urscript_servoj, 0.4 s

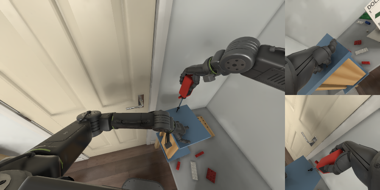R joints 103 57 -89 118 83 -64 28, 495 -145 1296, 4 -3 -100, 79 61 2, 36, tips 15 16 104, 19 66 107, 5 64 107, -11 63 104, -23 56 92. L joints 51 13 -81 110 40 -65 21, 359 -136 1062, 1 -1 -100, -33 94 -2, 0, tips 62 -73 57, 18 -35 54, 1 -70 66, -8 -31 49, -17 -31 46. Torso joints 928. Base. Camera 132 9 1598, 68 8 -73, 12 -99 0
servoj([1.8004, 0.9910, -1.5588, 2.0677, 1.4437, -1.1107, 0.4813]) # right
rq_move(142) # right
set_thumb([0.015, 0.016, 0.104]) # right
set_index([0.019, 0.066, 0.107]) # right
set_middle([0.005, 0.064, 0.107]) # right
set_ring([-0.011, 0.063, 0.104]) # right
set_little([-0.023, 0.056, 0.092]) # right
servoj([0.8904, 0.2280, -1.4125, 1.9135, 0.7047, -1.1369, 0.3602]) # left
rq_move(255) # left
set_thumb([0.062, -0.073, 0.057]) # left
set_index([0.018, -0.035, 0.054]) # left
set_middle([0.001, -0.070, 0.066]) # left
set_ring([-0.008, -0.031, 0.049]) # left
set_little([-0.017, -0.031, 0.046]) # left
set_torso([0.928])
set_base([0.000, 0.000, 0.0000])

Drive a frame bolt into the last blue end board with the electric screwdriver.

servoj([1.8077, 0.9892, -1.5502, 2.0638, 1.4547, -1.1204, 0.4773]) # right
rq_move(190) # right
set_thumb([0.014, 0.054, 0.088]) # right
set_index([0.019, 0.054, 0.106]) # right
set_middle([0.005, 0.048, 0.102]) # right
set_ring([-0.010, 0.049, 0.101]) # right
set_little([-0.023, 0.055, 0.092]) # right
servoj([0.8908, 0.2227, -1.4167, 1.9030, 0.7111, -1.1441, 0.3593]) # left
set_middle([0.000, -0.073, 0.065]) # left
set_ring([-0.009, -0.031, 0.049]) # left
set_base([0.000, 0.000, 0.0002])
